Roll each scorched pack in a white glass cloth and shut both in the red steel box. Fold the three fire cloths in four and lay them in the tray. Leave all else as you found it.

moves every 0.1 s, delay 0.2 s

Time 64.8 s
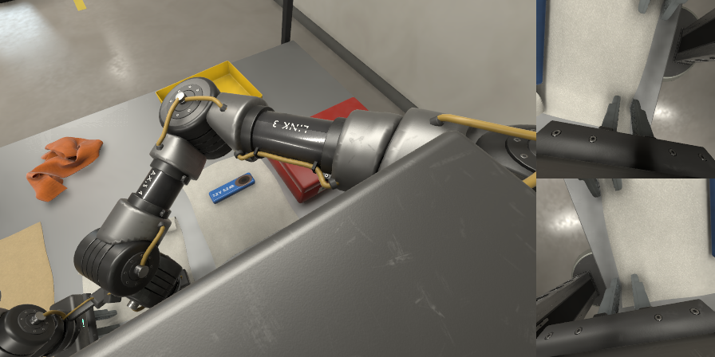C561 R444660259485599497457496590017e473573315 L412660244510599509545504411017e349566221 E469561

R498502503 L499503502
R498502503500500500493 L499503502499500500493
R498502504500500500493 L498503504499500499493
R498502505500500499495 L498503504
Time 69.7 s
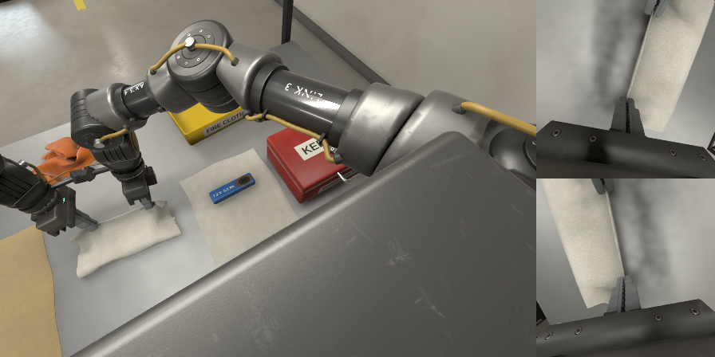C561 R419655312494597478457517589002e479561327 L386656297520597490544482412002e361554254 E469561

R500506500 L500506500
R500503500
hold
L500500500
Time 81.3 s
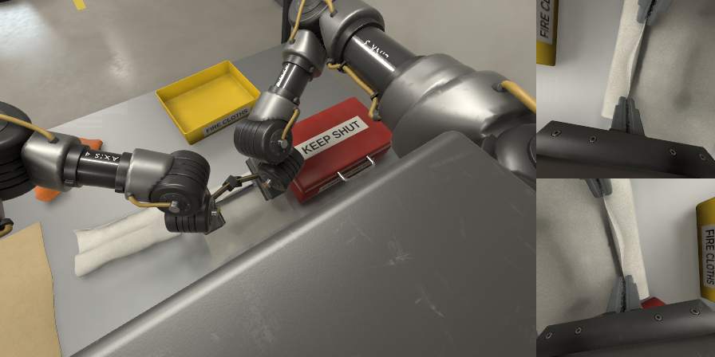C561 R491653329472590533454458578010e524558359 L462653312496589545547542422002e412561291 E469561

hold
hold
hold
R500501498499500499500 L500501499499500499500
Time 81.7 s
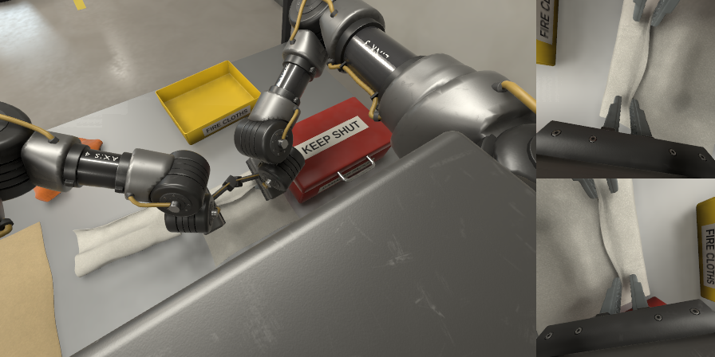C561 R491653329472590533454458578016e525558359 L462653312496589545547542422016e412561291 E469561

R501502497497500499500 L501502497497500498500
R502503494494500497500 L502504494494500497500
R505504490492500495503 L505504490492500495503e491500496
R508503485491500494500e505496503 L508503486491500495500
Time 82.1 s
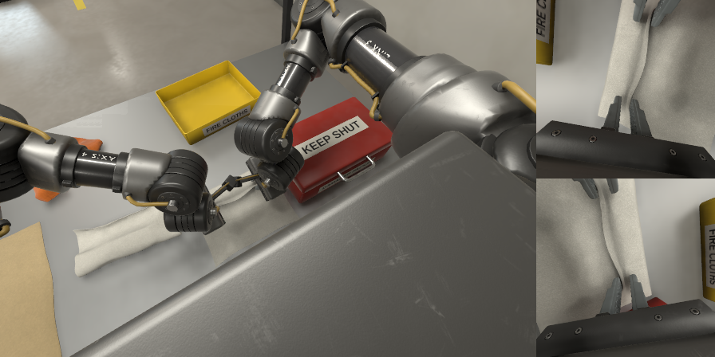C561 R492653329474592530453460579016e526559359 L462653312497590543547539421016e411562291 E469561

R511501481491500494508e502496501 L510501481491500494505
R514498477491500495500e500496500 L513499476490500494500
R516497473490500495503e498496500 L516497473490500494503
R517498471491500495500e494499499 L517498472491500495500
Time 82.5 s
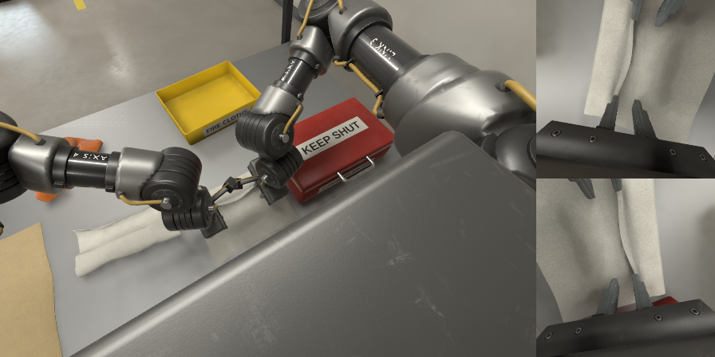C561 R496655321481597518450475583024e528558360 L466655304505595530550524417024e408562290 E469561

R517499472492500495500 L517498472492500495500
R516500473493500496500 L516500473493500496500
R516503474494500496500 L516502473494500497500
R515504474495500497500 L515503475495500497500
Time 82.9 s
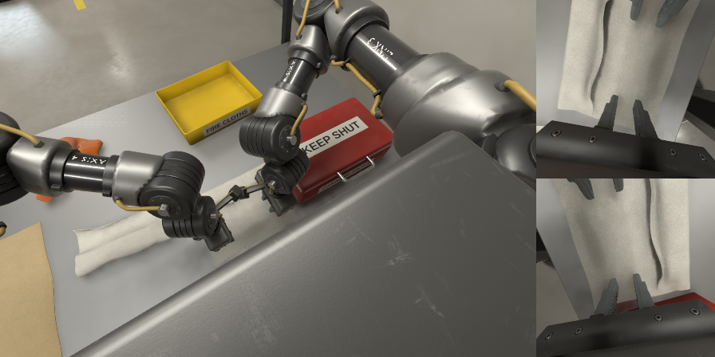C561 R502654310487599507449488585027e526558359 L473654293511597519551511415027e409564290 E469561

R514504477496500497500 L515504477496500497500
R510504482496500498500 L511504482497500498500
R506503488 L507503488498500499500
R504501494499500499500 L503502494498500499500
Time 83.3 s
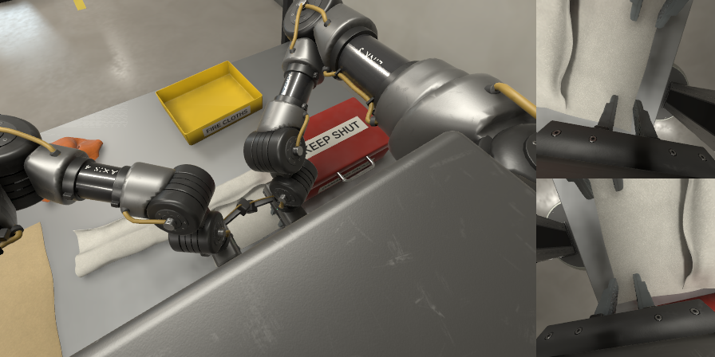C561 R507656301491600501449495586027e522563357 L478655285514598514552505414027e413567290 E469561

R502500498
L500500500
hold
hold
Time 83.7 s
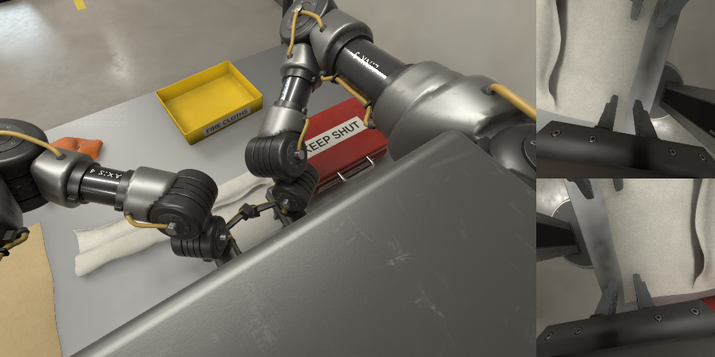C561 R508656300492600500449496586027e521563357 L479656283515598512552503414027e413568290 E469561

R500502501 L499501502
R499504502 L498503503
R498507502 L497506504
R498509503 L497508505
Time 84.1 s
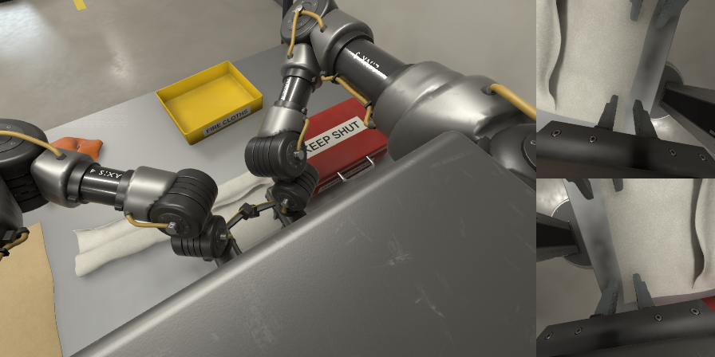C561 R508657300492600500449496586027e522564357 L479656284515598512552503414027e412569290 E469561

R499509502 L497508504
R500507501 L499507502
R500504500 L500505499
R500503500
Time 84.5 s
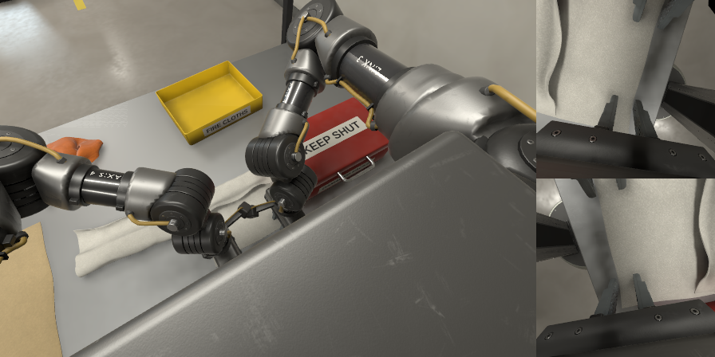C561 R508660301492600500449496586027e525567357 L478659285515598512552503414027e411571289 E469561

L500503500
hold
hold
R499503500500500500497 L500503501500500500497
R499503501500500500493 L499503502501500500493
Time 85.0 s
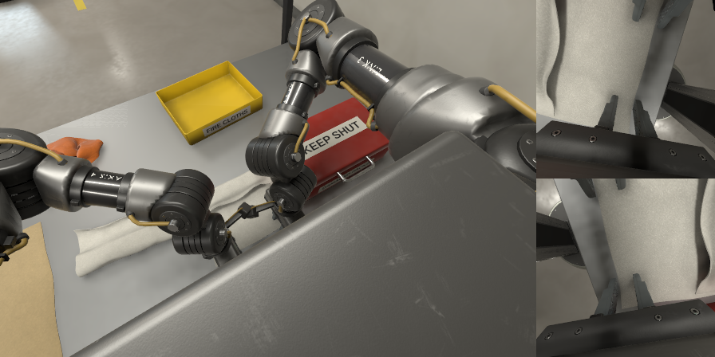C561 R508660301492600500449497586027e525567358 L478659285515598512552503414027e411571289 E469561

R498503502
R498503502500500501497 L498503503500500501496
R498503503 L498503503
R499503502499500501497 L498503504500500501497
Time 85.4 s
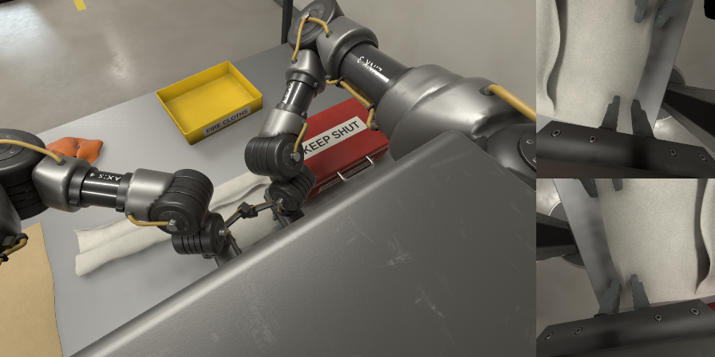C561 R507660302493600500449496586017e525567358 L478659286516598513552503414017e410572289 E469561

R498503503 L498503503
R499503503500500500493 L498502503501500500493
R498503504500500500493 L497502504501500500493
R498503504 L496503505
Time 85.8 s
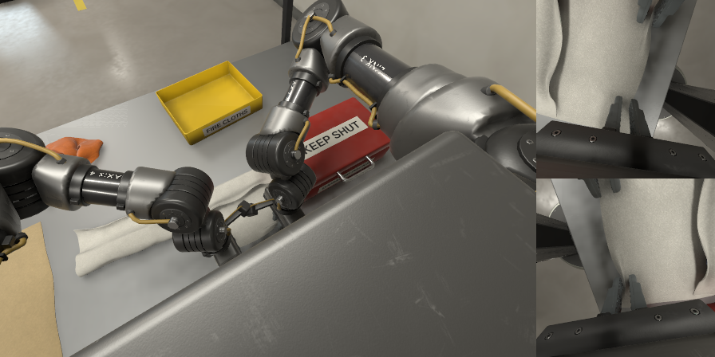C561 R507660303492600499449496586008e527567358 L477659286515598512551503414008e410571289 E469561

R498503504 L497503504500500500500
hold
hold
hold
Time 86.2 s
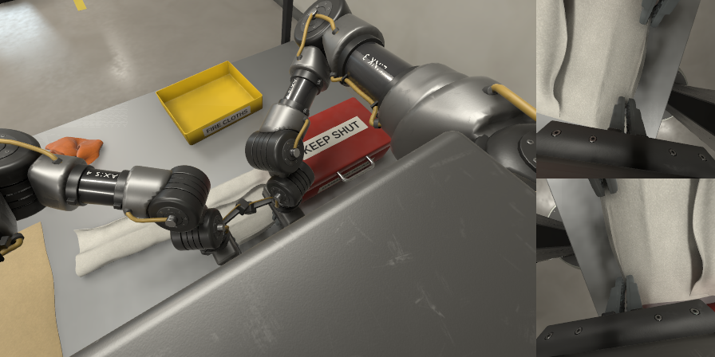C561 R506660304492600499449496586005e528566359 L477659288515598513551503414005e409571289 E469561

hold
R500502501 L499501501
R500500501 L499500501
R499497502 L499497502500500500495
R499492502 L498492501
R499488502500500500495 L498488502e501486503
R498486502 L498486502
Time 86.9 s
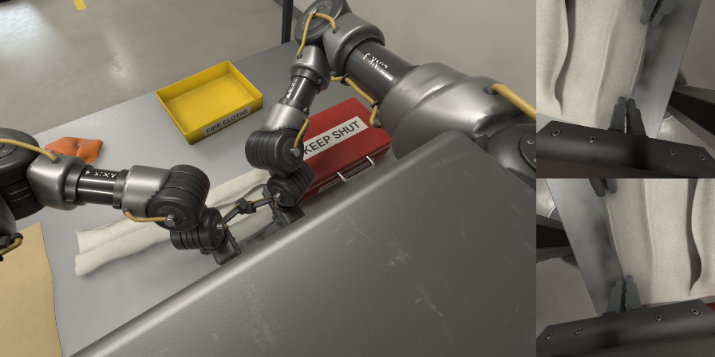C561 R506659304492600499449497586004e528565358 L476658288515598513552503414004e409570288 E469561

R498484503 L498485504
R497483505 L497484504
R496482506 L496482506499500500500
R495480507499500499500 L495480508
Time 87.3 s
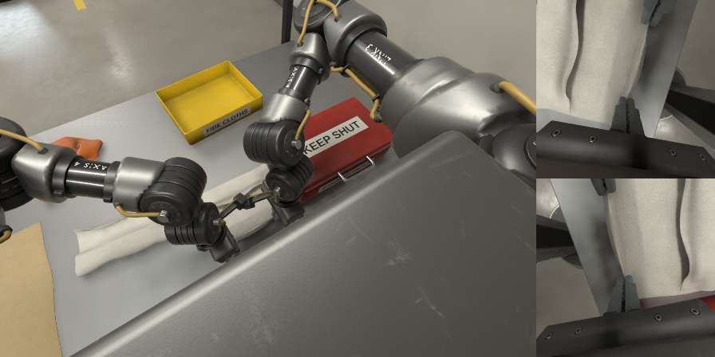C561 R505653305492600499449496586002e527558359 L476653289515598513551503414002e408564290 E469561

R494477511e506468503 L494477511499500499500
R492475514498500498500 L492476514498500499500
R490476516 L490476516498500499500
R489478517497500499500 L489478518498500499500
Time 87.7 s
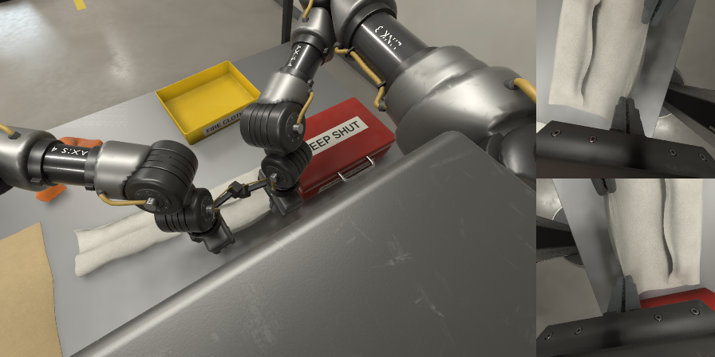C561 R503645308493600498449498586002e529546361 L473644292516598512551502414002e405556289 E469561

R489480518497500499500 L489480519498500498500
R489481520497500498500 L488481520497500498500
R487484521497500498500 L487484521497500498500
R486486522497500498500 L487487521497500498500
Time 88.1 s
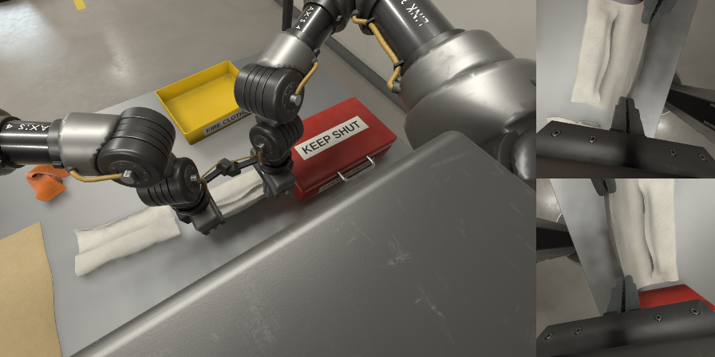C561 R499636315495600495449502586002e536537361 L469636299518598508551498414002e399549287 E469561

R486489523497500498500 L486490522497500498500
R487492523496500498500 L486492523496500498500e492491497
R486495524496500498500 L486494524496500497500e495493496
R485497525496500497500e497496499 L485497524496500497500
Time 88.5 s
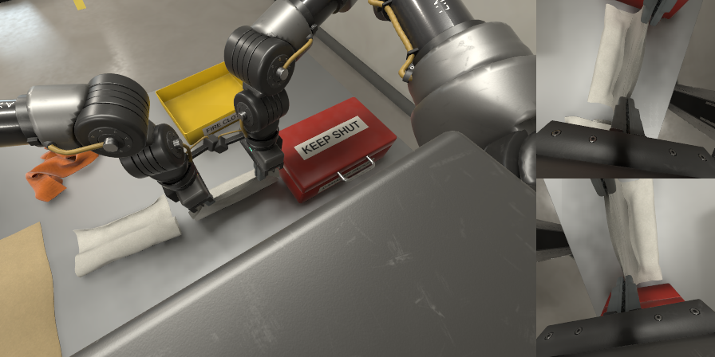C561 R494631324497599490449507586002e540533362 L464631308520598504551493414002e395545285 E469561

R485501525496500497500e494499499 L485501524496500498500
R485502525496500497500 L484502525496500498500
R487508523496500498500 L486508523496500498500
R487509523497500498500 L486509523496500497500
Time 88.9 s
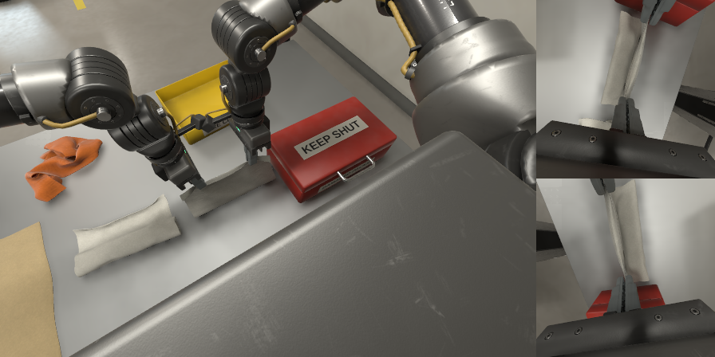C561 R489630333500599485449513585002e539532361 L459630316524597499551487415002e394544284 E469561

R487513522497500498500 L487512522496500498500
R487516520496500497500 L488516520496500498500
R489519518496500497500 L489519518496500498500
R490520516496500498500 L490521517496500498500
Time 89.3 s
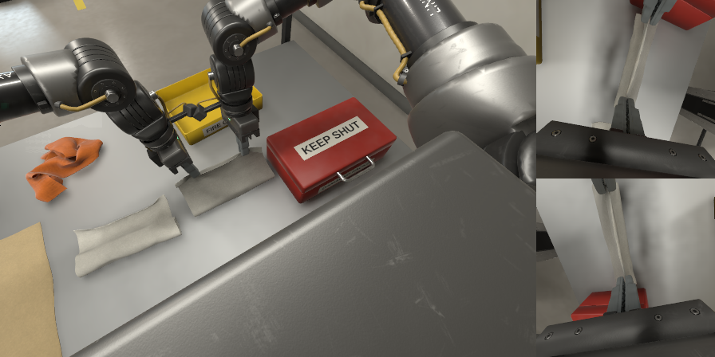C561 R483634343504598479450520584002e533537361 L453634327527596492550479416002e398548287 E469561

R492521514497500498500 L492520514497500498500
R494520511497500498500 L494520511497500498500
R495518508498500498500 L494518508
R495517507498500499500 L495518506498500499500
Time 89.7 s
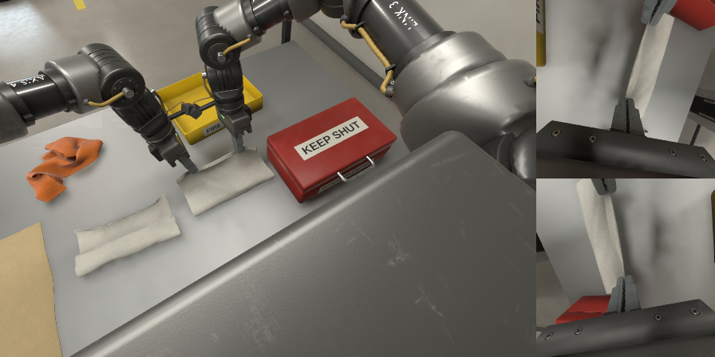C561 R479642349507596474451527583002e526543359 L449642333530594487549473417002e405553289 E469561

R496517505498500499500 L496517505498500499500
R498517504 L498517504498500499500
R499516503499500499500 L499516503
R499515502 L499515502
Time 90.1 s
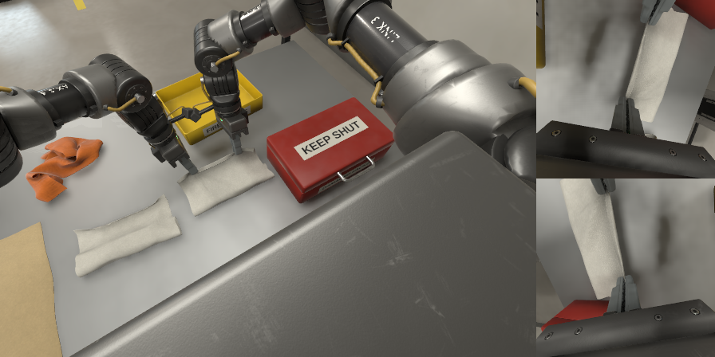C561 R478648351509595471451530582002e522547359 L448648335532594485549470418002e409557291 E469561

R499514501 L499514501
R499513501e495506497 L499513501
R500510501 L499510501
R500506501 L500506500
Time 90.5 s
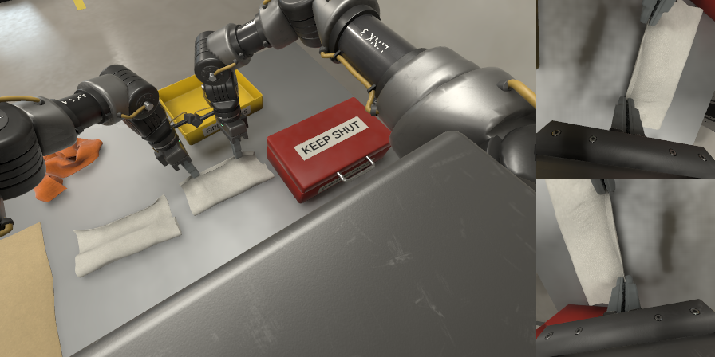C561 R477654352510595470451531582002e519552357 L447654336532593484549469418002e413562292 E469561

R500503500 L500503500
hold
hold
hold
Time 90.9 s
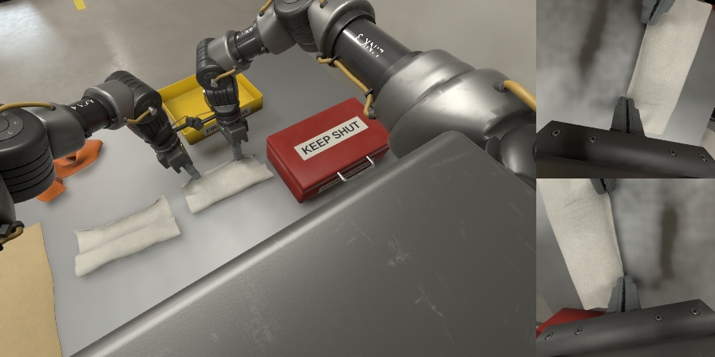C561 R477657353510595470451531582002e518554357 L447657336532593484549469418002e414564292 E469561

R500499500500500500514 L500500500500500500514
hold
hold
hold
hold
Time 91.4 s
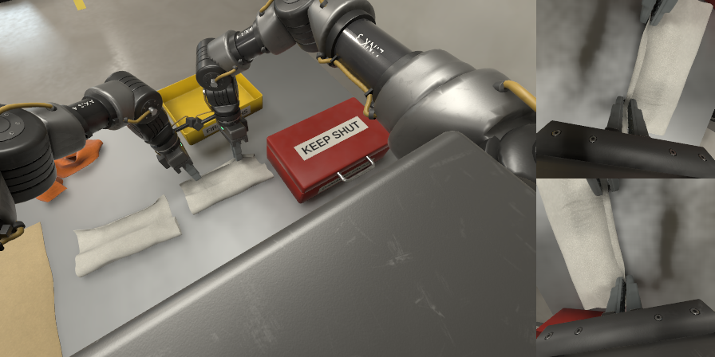C561 R477657353510595470451531582016e518554357 L447658336532593484549469418016e415564292 E469561

hold
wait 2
R499501501501500501500 L499500501501500500500
R498502502503500502500 L498501502502500501500
R497502505506500503500 L497502505505500503500
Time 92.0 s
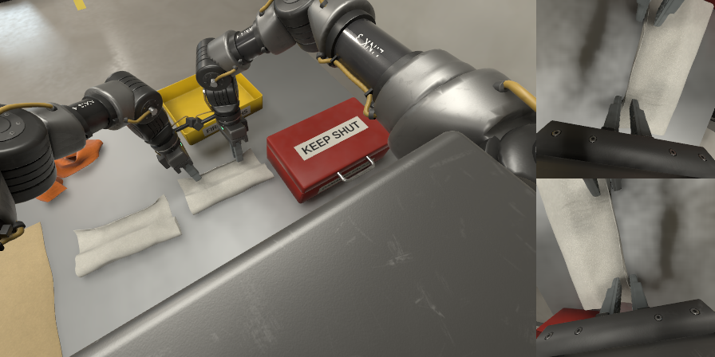C561 R477657353509595470451530582016e518554357 L447658337532593484549470418016e414564292 E469561

R496502508508500505500 L495502508508500505500
R494501511509500506500 L493501511509500506500
R492501512509500506500 L492500512509500506500
R492499512509500505500 L493500512509500505500
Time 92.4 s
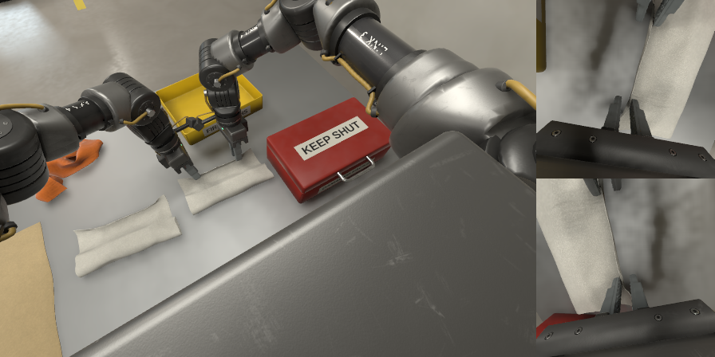C561 R475658356504598480450520584016e521553358 L445658339527596493550480416016e411563291 E469561

R493498511509500505500 L493499511509500505500
R495494508507501504500 L495494508508500504500
R497489505505500503500 L497488505506500503500
R498481504504500503500 L498481503504500502500
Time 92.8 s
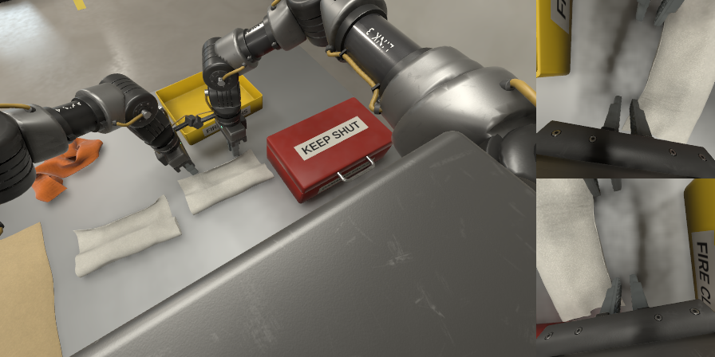C561 R473657360497600491449507586016e524552359 L443658344520598504551493414016e408562290 E469561

R499477502504500502500 L499477503503500502500e493480499
R499479502503500502500 L499479502503499502500
R500485500 L499485500
R500492500 L500492500
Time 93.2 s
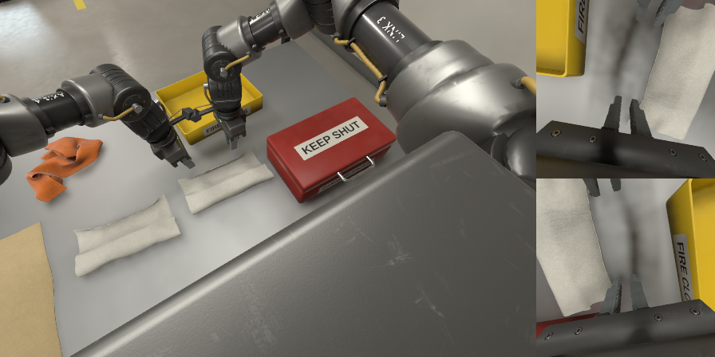C561 R472651361495600496449501586016e526547360 L442651345518598509551498414016e405557289 E469561

hold
hold
hold
R500500500
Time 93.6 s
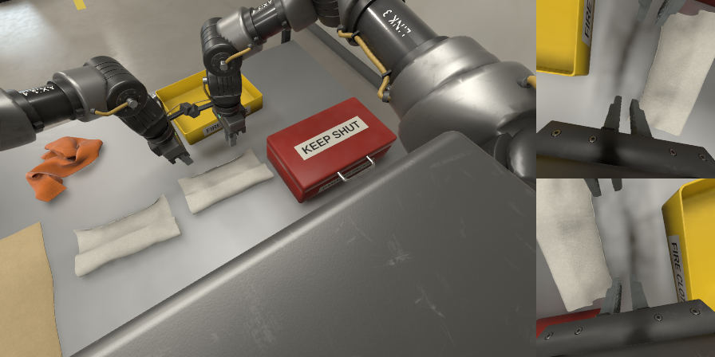C561 R472647361494600496449500586016e528544360 L442648345517598510552500414016e403553289 E469561

R500498500e499495500 L500498499
R500493500e499490500 L500493499e500492500
R500484500e499482500 L500485500e500484500
R500476499e501478500 L500477500e500479500
R500471499e501474500 L500471500e499475500
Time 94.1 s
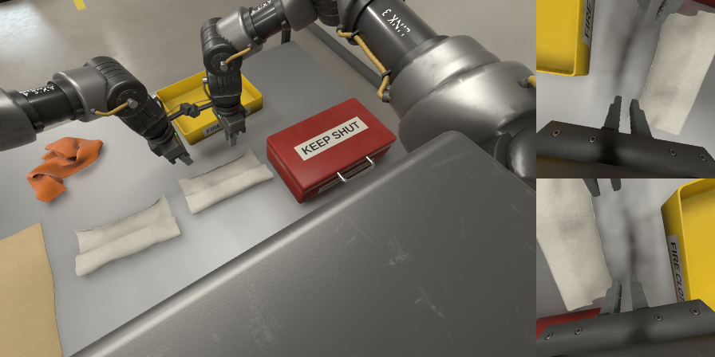C561 R472648361494600496449500586016e527543360 L442648345517598510552499414016e403552289 E469561

R500472500e501474500 L500472499e499474500
R500477500e500476500 L500476499e500476500
R500477500e500476500 L500476500e500476500
R500478500e500478500 L500478500e500478500
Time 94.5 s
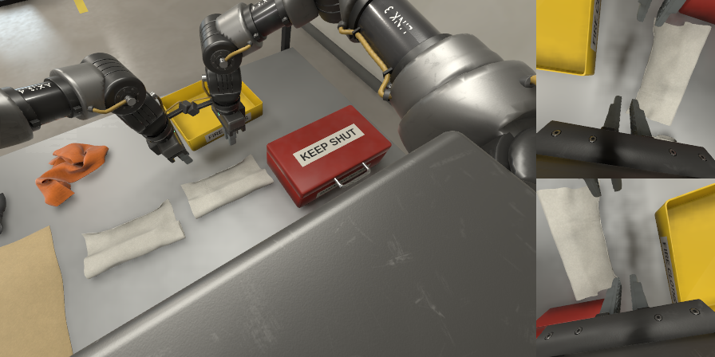C561 R472646361494600496449500586016e527541360 L442646345517598510552499414016e403551289 E469561

R500479500e500479500 L500479500e501479500
R500479500e500479500 L500479500e501479500
R500482500e499480500 L500481500e502479501
R500488499e499486500 L500489499
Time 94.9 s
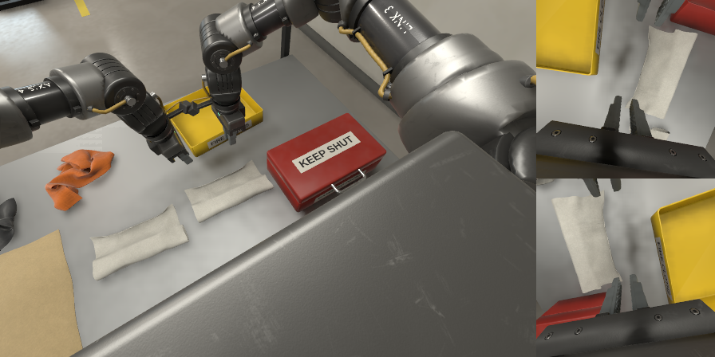C561 R472646361494600496449500586016e527542360 L442646345517598510552499414016e403551289 E469561

hold
L500500500
hold
hold
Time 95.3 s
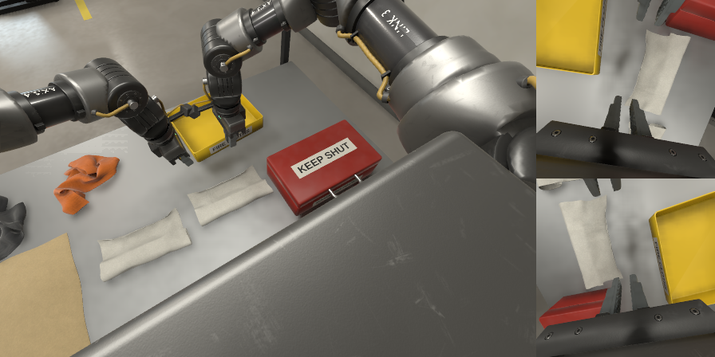C561 R472648361494600496449500586016e527544360 L442648345517598510552499414016e403554289 E469561

hold
R505499499 L495499495
R510499498 L489498490500500501503
R520498497501501499500 L479497481
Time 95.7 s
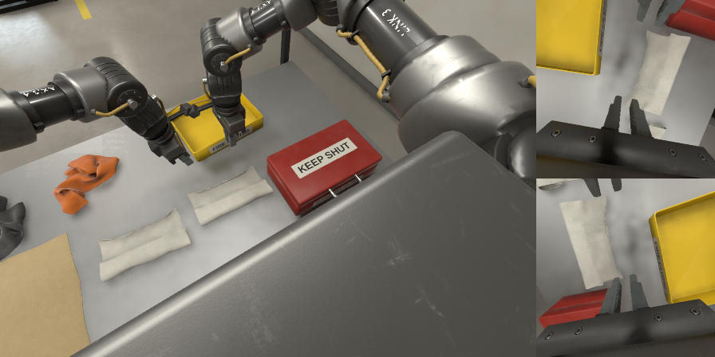C561 R472648361494600496449500586016e527544360 L442648345517598510552499414016e403554289 E469561

R527498495501501499503 L471497473500501501505
R533497493501500499500 L464497467499501501500
R535497492501500499500 L463496464
R535498491501500498500 L464496465499500501500
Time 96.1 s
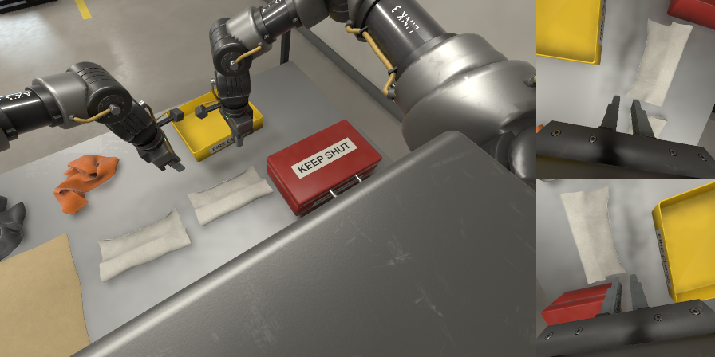C561 R480647359495600497449500586017e536542362 L433647337516598510551500414021e390552282 E469561

R536499491 L464496465499500501504e465489472
R536499491501500498500 L463497465
R536499490 L463497464499500501503
R536499489501501498500e532505501 L463498464
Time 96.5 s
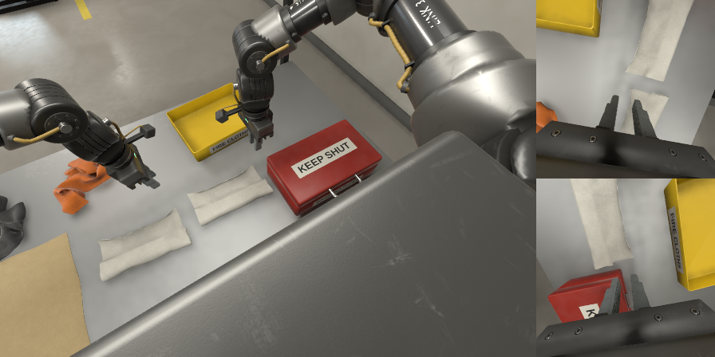C561 R494646356496600498449500586019e547541363 L419646323514599509551500414025e376548271 E469561

R535499488501501498503e534511500 L463498464499500502500
R535500488 L463499463
R535500488500500499500 L464499464e474493463
R536500488500500499500 L463498464500500501500
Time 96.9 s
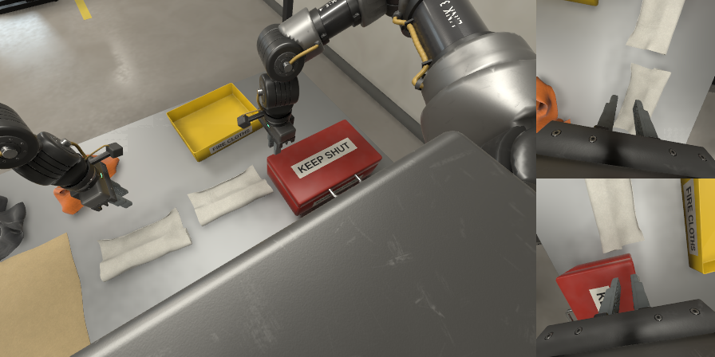C561 R508646352499600500450499587019e560544363 L404645309513599508551500414028e364546257 E469561

R536500486 L463499462500500501503
R538501484 L462501460
R538501483e540511491 L461500459
R539502482e542514488 L460500458e483496452
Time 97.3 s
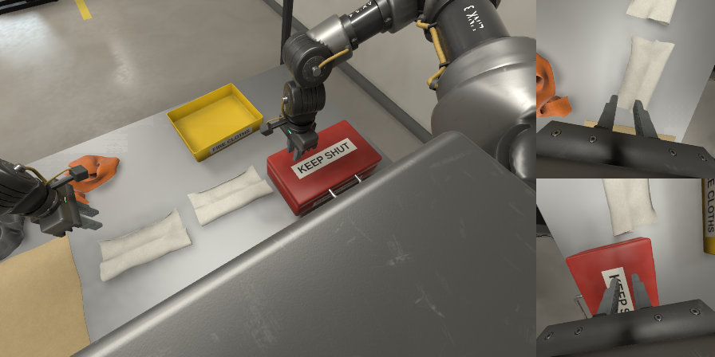C561 R522647347499600500450500587022e573545361 L389645294512599508551501414028e354545240 E469561

R540503481 L460499458e485495450
R539503481 L461499459e489495453
R538504481 L462500460e491498453
R535503482 L465500463e494501457
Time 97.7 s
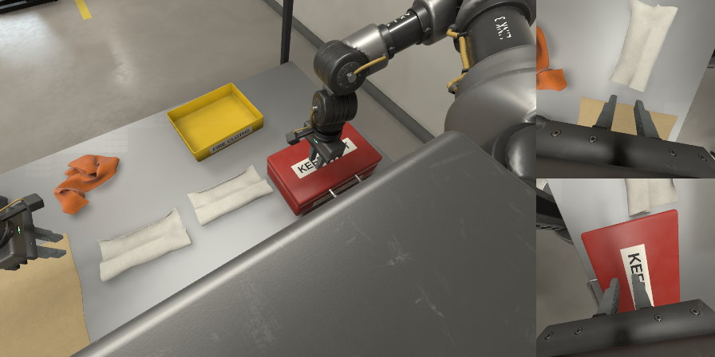C561 R537647339499600500450500587022e590549356 L374645278512599508551501414031e348544221 E469561

R532504483 L467500466e496507459
R528505484 L472500471e498508465
R524506486e527510482 L476500475
R520510489e521513483 L481500481
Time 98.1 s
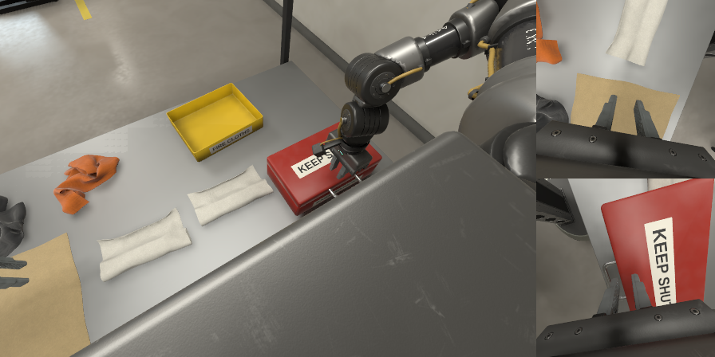C561 R551649332499600500450500587022e603551349 L360645264512599508551501414031e346545205 E469561

R516514491 L485500486
R511513494 L490500491
R507509496 L494500495
R503505498
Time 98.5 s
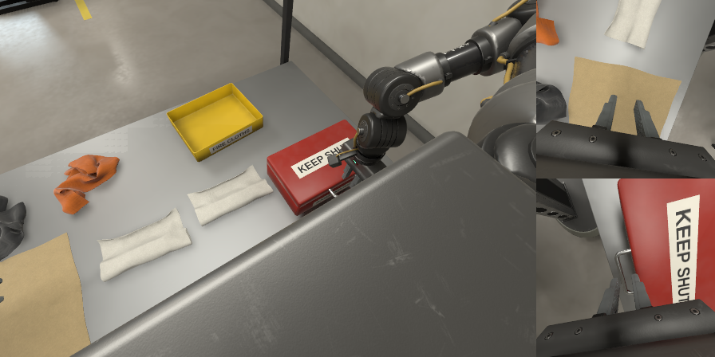C561 R558653328500600500450500587022e610555343 L353645257512599508551501414031e346546198 E469561

hold
hold
hold
R500502500
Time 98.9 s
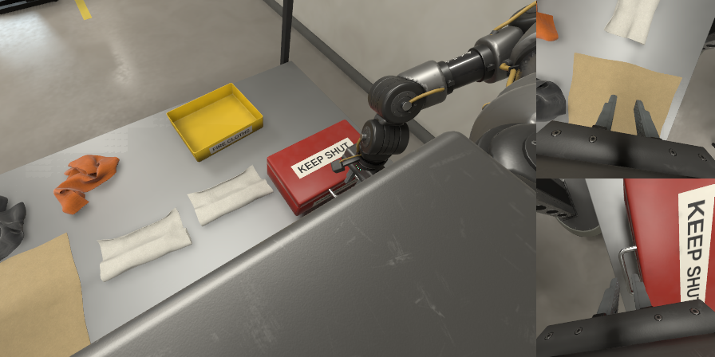C561 R559655327500600500450500587022e611556343 L352645256512599508551501414031e346546198 E469561

R501504500
R502508500
R503512499500500500497
R503514499
R502514500
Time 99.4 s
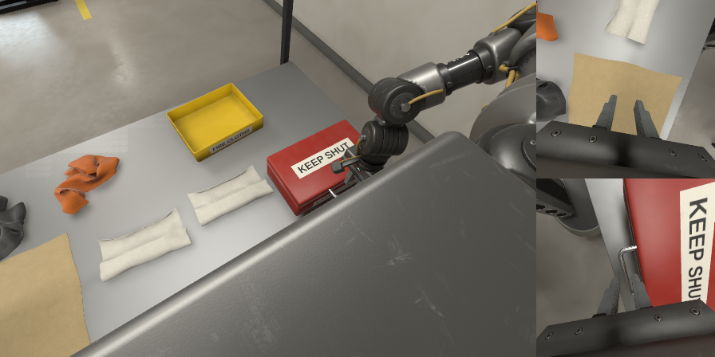C561 R560656327500600500450500587022e611557343 L352645256511599508551501414031e346546198 E469561

R501513500
R500513500
R500512500
R500512499e500509499
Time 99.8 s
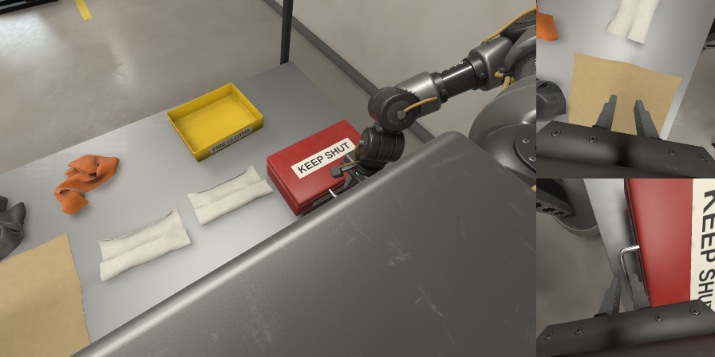C561 R561663327500600500450500587019e611560343 L352645256511599508551501414031e346546198 E469561

R500509500e500508498
R500505500e500506498
R500502500
hold
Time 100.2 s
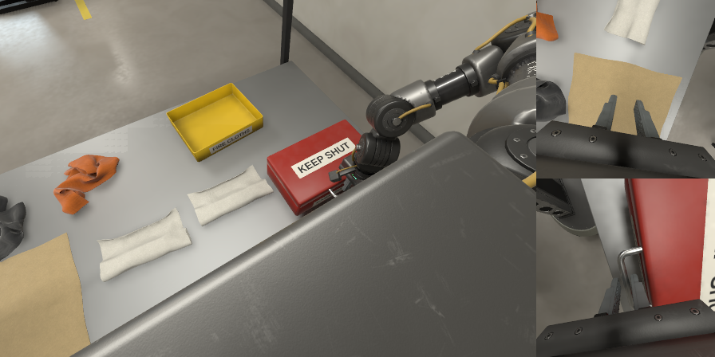C561 R561667327500600500450500587019e611563342 L352645256511599508551501414031e346546198 E469561

hold
hold
R500500500500500500481
hold
hold
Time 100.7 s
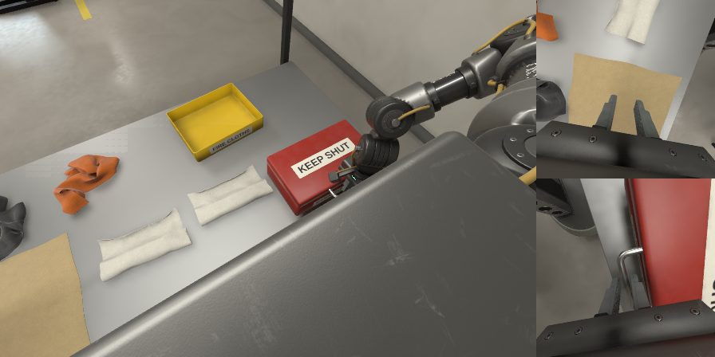C561 R561667327500600500450500587019e611563342 L352645256511599508551501414031e346546198 E469561

L500500499
hold
hold
hold
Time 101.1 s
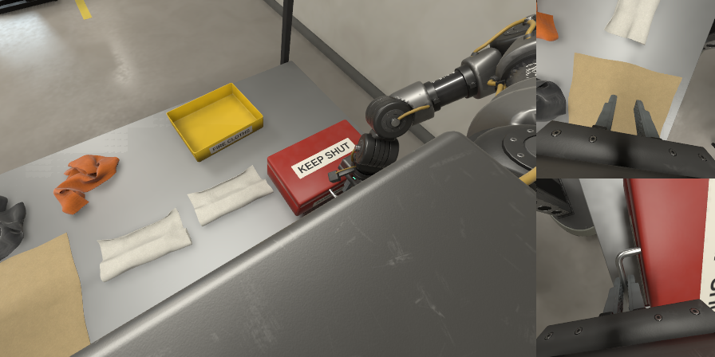C561 R560667327499600500450499586010e611563342 L352645256512599508551501414031e346546197 E469561

hold
R501498498
R501496498
R501493498499501499500
R501490498
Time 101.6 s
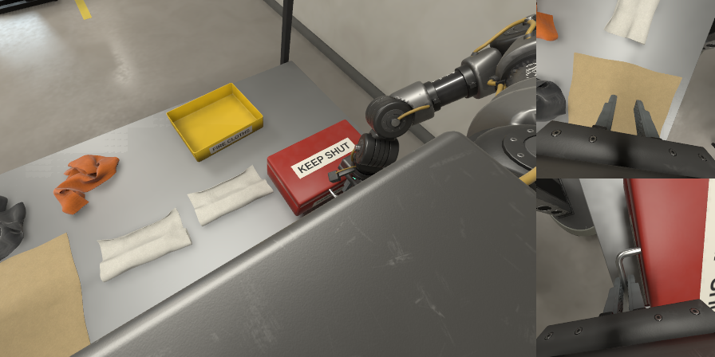C561 R560667327499600500449500586010e611563342 L352645256512599508551501414031e346546197 E469561

R501488499499501499500
R501487499499501499500
R501488499499501499500
R501489499499501499500
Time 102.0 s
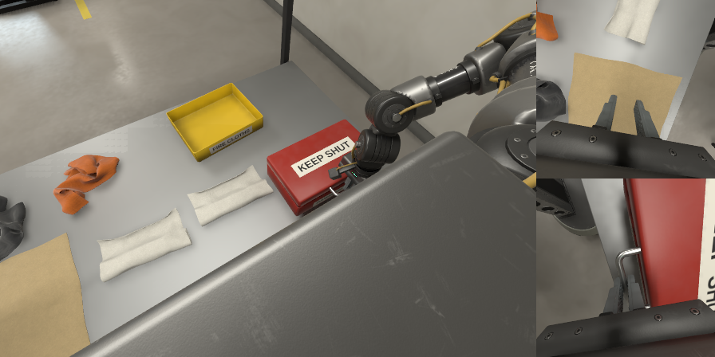C561 R560663328500600499450501586010e611561342 L352645256512599508551501414031e346546197 E469561

R501491499
R501493498
hold
hold
